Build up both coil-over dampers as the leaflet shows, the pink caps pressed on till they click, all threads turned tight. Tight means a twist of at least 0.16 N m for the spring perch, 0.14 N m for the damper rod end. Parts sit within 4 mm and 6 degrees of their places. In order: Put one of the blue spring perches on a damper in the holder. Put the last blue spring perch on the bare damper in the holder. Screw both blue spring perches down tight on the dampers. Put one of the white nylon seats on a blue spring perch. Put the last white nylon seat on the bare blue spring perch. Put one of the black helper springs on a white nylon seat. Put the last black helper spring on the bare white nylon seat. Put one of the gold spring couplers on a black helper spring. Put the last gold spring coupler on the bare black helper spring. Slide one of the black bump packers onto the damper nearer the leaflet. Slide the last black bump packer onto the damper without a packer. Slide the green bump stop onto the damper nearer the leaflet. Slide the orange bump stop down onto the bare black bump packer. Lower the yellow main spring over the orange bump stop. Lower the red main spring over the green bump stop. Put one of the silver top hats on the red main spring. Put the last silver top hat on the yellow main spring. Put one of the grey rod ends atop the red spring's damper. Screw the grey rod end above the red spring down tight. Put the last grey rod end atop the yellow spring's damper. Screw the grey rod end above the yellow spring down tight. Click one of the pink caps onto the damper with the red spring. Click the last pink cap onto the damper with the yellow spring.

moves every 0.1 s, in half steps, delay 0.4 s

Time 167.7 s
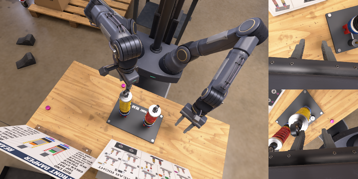C563 R505660336500600500449500586042e473624404 L574704300466587464428500569042e633618380

R442500491
R461500519499504502500e469498521
R476498538499504502500
R493498546500504500500
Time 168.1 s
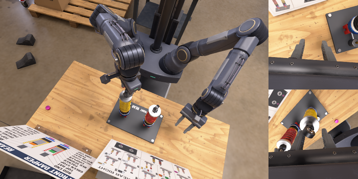C563 R502660327500600501452499587043e478628396 L574704300466587464428500569042e633618380

R525498545500504500500
R551498535500504500500
R555498512
R540498486500504500500
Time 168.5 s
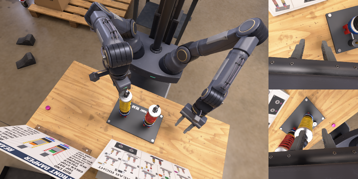C563 R497660332500600500454500589043e472626402 L574704300466587464428500569042e633618380

R524500468
R506500461500504500500
R474500463
R446500471498504499500
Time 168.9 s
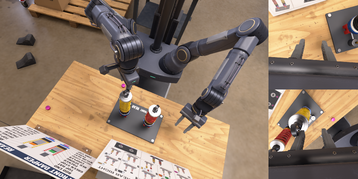C563 R506660335499600500457499590042e475624402 L574704300466587464428500569042e633618380

R441500495
R461498522500504500500e468496523
R480498540500504500500e467488533
R496498546500504500500e474484538
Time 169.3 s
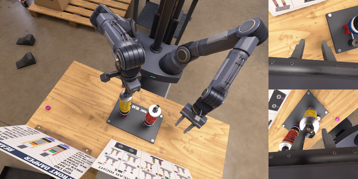C563 R502660327500600501459499591042e478628396 L574704300466587464428500569042e633618380

R528498544500504500500e491484529
R555498530500504500500
R556498508500502500500
R540498484500502500500
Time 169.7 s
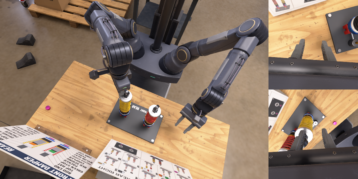C563 R497660332500600500461500592043e473627401 L574704300466587464428500569042e633618380

R520500467500504500500
R502500460500504500500
R471500466500504500500
R446500474
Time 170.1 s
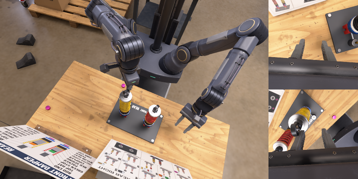C563 R507660335500600500464500593042e475624402 L574704300466587464428500569042e633618380

R453500487
hold
hold
hold
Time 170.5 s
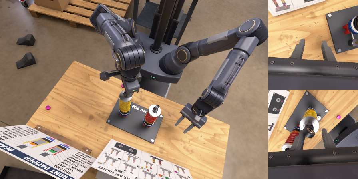C563 R502660327500600501467499594042e478628396 L574704300466587464428500569042e633618380

R489498517500502500500
R479498532500504500500
R484498544500504500500
R500498547500504500500e473486535
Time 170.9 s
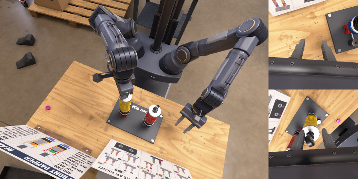C563 R500660326500600500467499594043e478628396 L574704300466587464428500569042e633618380

R532498540
R556498526501504498500
R557498503
R538500479500504500500
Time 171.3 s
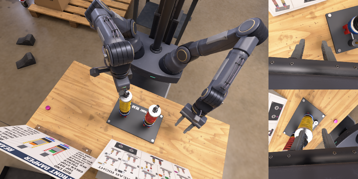C563 R498660332499600500469500595043e474625402 L574704300466587464428500569042e633618380

R517500464
R499500460500502500500
R467500467498504499500
R448500478498504499500
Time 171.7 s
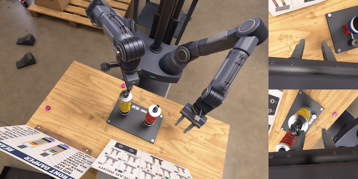C563 R508660334500600500473499596042e476624402 L574704300466587464428500569042e633618380

R469500484
R512500492499502502464
R524500496499500502500
hold
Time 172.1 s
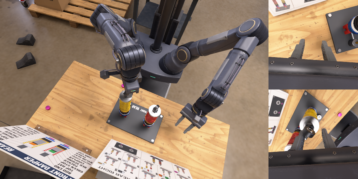C563 R505660328500600500474500597042e479627397 L575704300465587464428500569042e633618380

R499502502
R497500500
hold
R496502502500508500500
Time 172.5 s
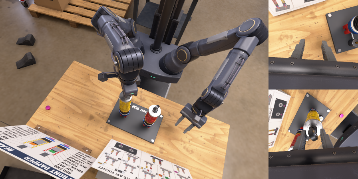C563 R505661325500600500475500597027e480628395 L574704300465587464428500569042e633618380

R496502502500544500500
R496502502500580500500e503500500
R496502502500596500500
R497502503500594500500
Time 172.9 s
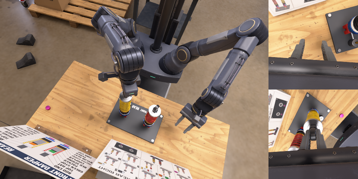C563 R505660325500600500476500597013e480628395 L574704300466587464428500569042e633618380

R497502503500578500500
R497502503500560500500
R497502503500536500500
hold
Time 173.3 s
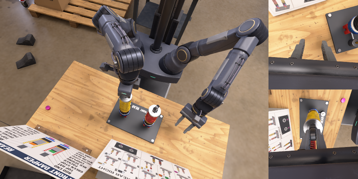C563 R505661325500600500538500592013e482627396 L574704300466587464428500569042e633618380

hold
R497502503500506500528 L481500520
L461502540
L443506556
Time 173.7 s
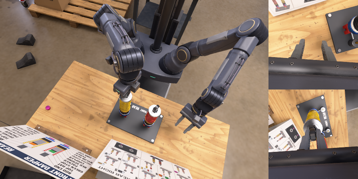C563 R505661325500600500561500580015e483626396 L574704300466587464428500569042e633618380

L431512567
L427514572
R495496506500502500500 L426512574
R482490516 L427512572
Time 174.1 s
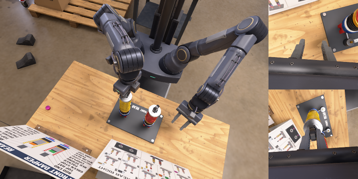C563 R505661325500600500561500579015e483626396 L569704305466587464428500569042e631617381

R464486527500498500500 L426514571e478500474
R435492537503490503500e456490534 L424514572e473502464
R413504539505480507500e449494536 L426514574e464504462
R404524527505472509500 L427514572e455506460
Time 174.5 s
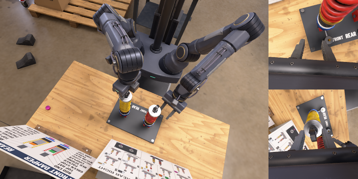C563 R503660326500600500562500578043e482626398 L552708322466587464428500569042e625614381

R409542513505468509500 L427514572e446508455
R411552507507466511500 L427514572e435510453
R417552503504466511500 L428514570e426512457
R419550503503464513500 L427514572e418514461
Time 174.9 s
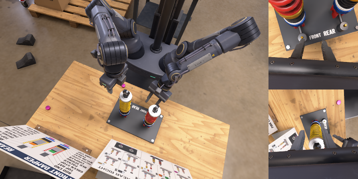C563 R489661333497600502554500584043e474624404 L537711335466587464428500570042e620614376

R422548503503464513500 L428514570e412516468
R423546501503464513500 L427514572e404518475
R425546500503466513500 L430514569
R426546501500466513500 L439514561
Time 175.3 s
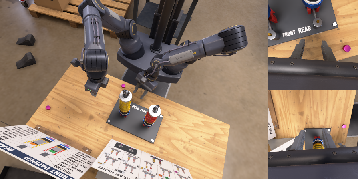C563 R470672334488599504531500595043e466626407 L522714350466587464428500569042e606616366

R429544501500466513500 L456512547
R428544500498464514500 L477506528
R426546498497464513500
R429544498497466513500 L500498500
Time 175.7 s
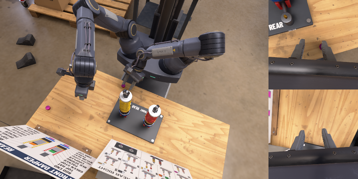C563 R454682333478598502505499600043e460628410 L506717365466587464428500569042e586619361

R429546498497466513500e468518520
R426546498495466512500e464522522 L502500501
R426546498494466511500
R424548497494464511500
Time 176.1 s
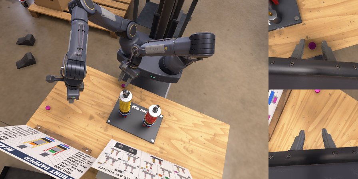C563 R437692333470595493478500598043e454629415 L502719370466587464428500569042e577621362

R422550497494464511500
R419552497492466509500
R416554498491468511500
R427548497492472509500
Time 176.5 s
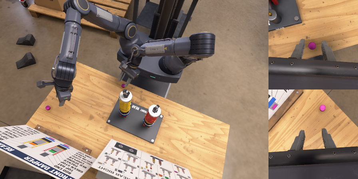C563 R419705332465591480450500587043e446635420 L501719370465587464428500569042e577621362

R444538498495478506500
R472520500496488505500
Re491512505
R502496501
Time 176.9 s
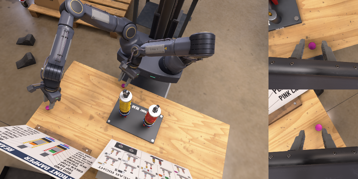C563 R403715332465588469433500574043e440640424 L501719370465587464428500569042e577621362

hold
hold
hold
R506498499 L503498500
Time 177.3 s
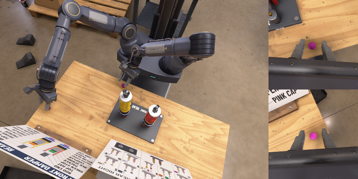C563 R397719331465587464427500569043e435645426 L501719370465587464428500569042e577621362

R507498498
hold
hold
hold
L503516500
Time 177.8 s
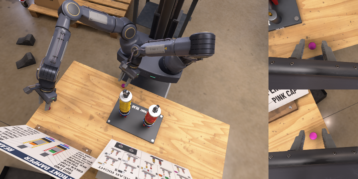C563 R398719331465587464428500569043e436645425 L501719370465587464428500569042e577621362

L503532500
L503538500
L503536500500498500470
L503522500
L502508501
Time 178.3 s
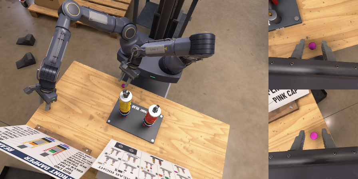C563 R398719331465587464428500569043e436645425 L502721369465587464428500569042e575622361

hold
hold
hold
hold
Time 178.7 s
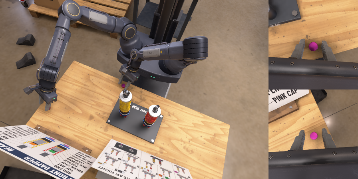C563 R398719331465587464428500569043e436645425 L501727369466587464427500569042e571624360

L503490503
L506480499
L516460484
L530446467500496500500
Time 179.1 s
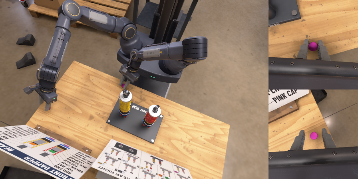C563 R398719331465587464428500569043e436645425 L501728369466587464427500569023e571625360

L550450446500492500500e587478505
L566464427500490500500
L574472414500488500500
L575476416500486500500
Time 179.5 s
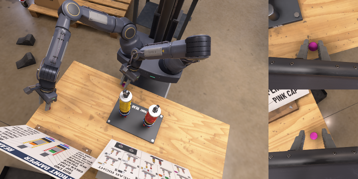C563 R398719331465587464428500569043e436645425 L504722367466587464427500569023e580620361

L573476418500486500500
L576478415499486502500
L575486416497488500500
L573494418498490499500
